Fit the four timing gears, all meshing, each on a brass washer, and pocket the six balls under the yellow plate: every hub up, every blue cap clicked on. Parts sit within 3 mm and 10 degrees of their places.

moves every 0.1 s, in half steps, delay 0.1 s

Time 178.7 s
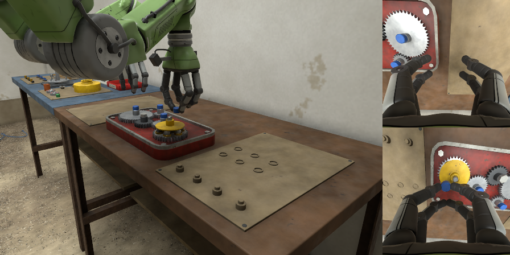C520 R491553428501600500427501568014t518485646i518515646m482506643r482494642e460512361 L449553495500600500437500578059t519537647i518463647m482462647r482537646e403514437

R482510507
hold
R499500499
hold
hold
hold
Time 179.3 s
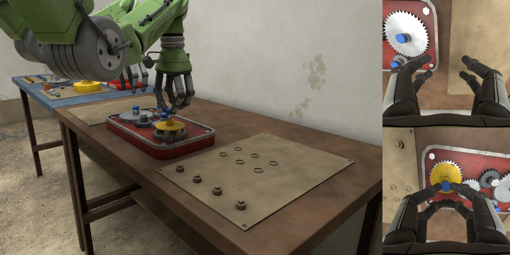C520 R489554430500600500427500568014t518485646i518515646m482506643r482494642e460513361 L449553495500600500437500578059t519537647i518463647m482462647r482537646e403514437

hold
R500500497
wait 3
R500504497
R501508496
R501512496
R499510499
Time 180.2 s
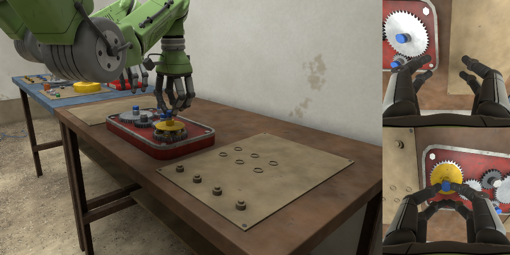C520 R489556429500600500427500568014t518485646i518515646m482506643r482494642e460513361 L449553495500600500437500578059t519537647i518463647m482462647r482537646e403514437

R499510499
R499510499
R500512497
R500510497
R500512497
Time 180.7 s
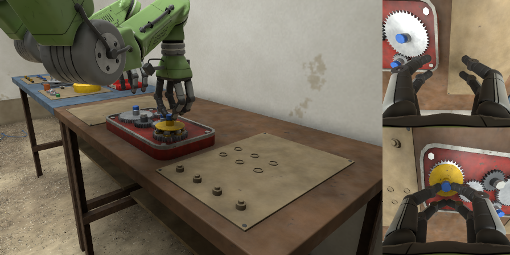C520 R489558429500600500427500568014t518485646i518515646m482506643r482494642e460514361 L449553495500600500437500578059t519537647i518463647m482462647r482537646e403514437

R500512497
R500512497
R500508497
R500502497
R500496497
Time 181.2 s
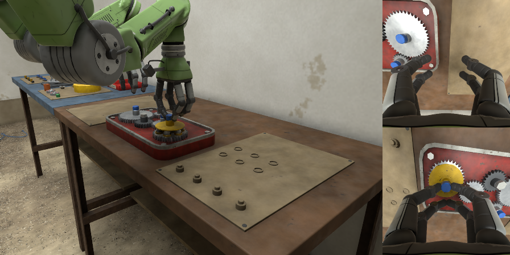C520 R489559430500600500427500568014t518485646i518515646m482506643r482494642e460514361 L449553495500600500437500578059t519537647i518463647m482462647r482537646e403514437

R500494497
R500494497
R500494497
hold
hold
hold
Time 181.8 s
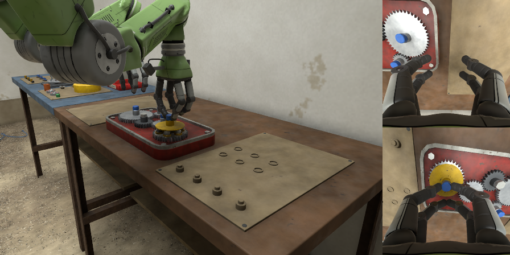C520 R489558429500600500427500568015t518485646i518516646m482506643r482494642e460514360 L449553495500600500437500578059t519537647i518463647m482462647r482537646e403514437

R500498497
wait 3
Rt500507498i500490497m500497499r500503499
Rt500501500i500498500m500499500r500501500
R500496497t500499500i500501500m500501500r500499500
Rt500498500i500501500m500502500r500499500
Rt500498499i500501499r500498499
Rt500497500i500502499m500503500r500497500
